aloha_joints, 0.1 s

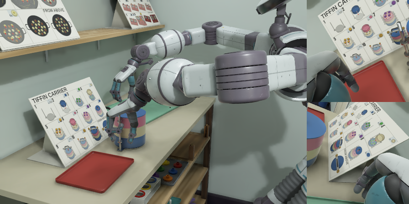R joints 123 46 -108 88 105 -42 -13, 827 -174 145, -2 1 -100, 65 76 -1, 40, tips 21 28 153, 30 88 155, 6 88 155. L joints 135 69 -121 122 54 -56 67, 673 314 136, 0 1 -100, -100 0 0, 28, tips 21 -25 153, 22 -91 155, 9 -54 93. Torso joints 456. Base. Camera 280 1416 635, 23 -93 -29, -97 -24 1
[2.359, 1.199, -2.116, 2.136, 0.937, -0.983, 1.170, 0.23, 0.021, -0.025, 0.153, 0.022, -0.091, 0.155, 0.009, -0.054, 0.093, 2.154, 0.806, -1.886, 1.543, 1.835, -0.736, -0.231, 0.34, 0.021, 0.028, 0.153, 0.030, 0.088, 0.155, 0.006, 0.088, 0.155, 0.456, 0.000, 0.000, 0.000]

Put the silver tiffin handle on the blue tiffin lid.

[2.352, 1.198, -2.119, 2.133, 0.933, -0.977, 1.172, 0.23, 0.021, -0.024, 0.153, 0.022, -0.091, 0.155, 0.009, -0.054, 0.092, 2.044, 0.706, -1.777, 1.271, 2.031, -0.855, -0.644, 0.34, 0.021, 0.028, 0.154, 0.030, 0.088, 0.155, 0.006, 0.088, 0.155, 0.458, 0.000, 0.000, 0.000]
